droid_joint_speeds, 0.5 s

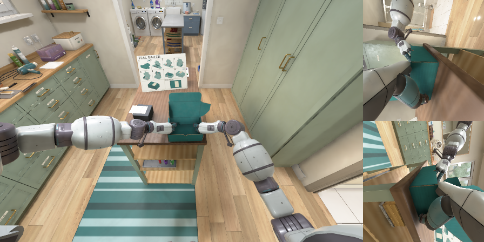R joints 18 23 -14 99 67 -54 -102, 682 -130 874, 73 16 -66, -10 99 13, 5, tips 22 48 151, 29 72 153, 6 74 154. L joints 73 49 -102 102 -17 -8 27, 680 88 884, 77 -13 -62, 9 99 -9, 11, tips 22 -44 153, 30 -77 155, 6 -75 155. Torso joints 567. Base. Head 0 47. Camera 105 0 1547, 68 0 -73, 0 -100 0

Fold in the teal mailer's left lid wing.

[0.01, 0.00, 0.00, 0.00, 0.00, 0.00, 0.00, 1.00, 0.000, 0.000, 0.000, 0.000, 0.000, 0.000, 0.000, 0.000, 0.000, -0.07, -0.01, 0.06, -0.05, -0.04, 0.03, -0.01, 1.00, 0.001, -0.020, -0.006, 0.000, 0.013, -0.004, 0.000, 0.003, -0.002, -0.001, 0.000, 0.000, 0.000, 0.00, 0.00]
